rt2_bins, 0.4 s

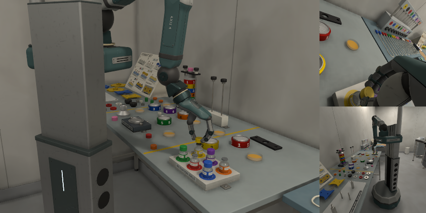R 91 -402 87, 0 0 -100, 4 -100 0, 18, tips 15 30 124, 24 63 125, 7 63 125. Base. Camera -742 -731 444, 83 48 -27, 51 -86 1

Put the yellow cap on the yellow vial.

0 128 128 119 128 128 128 246 128 128 128 128 128 128 128 128 128 128 128 128
